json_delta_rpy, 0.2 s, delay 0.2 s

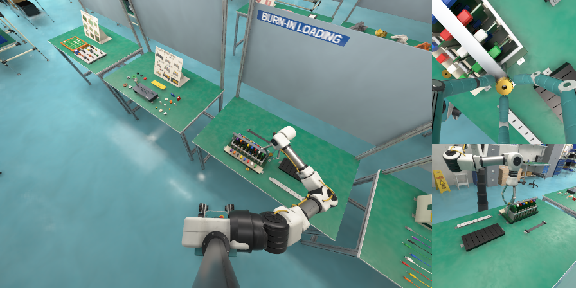R 516 -406 170, 0 0 -100, -26 -96 0, 31, tips 0 -22 199, 20 11 199, -18 10 199. Base. Camera 41 -9 1196, 47 2 -88, 3 -100 -1

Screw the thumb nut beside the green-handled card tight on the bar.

{"arm": {"position": {"x": -0.1, "y": -0.8, "z": 0.3}, "rotation": {"roll": -0.1, "pitch": 0.0, "yaw": 24.6}, "grip": 0.19}}
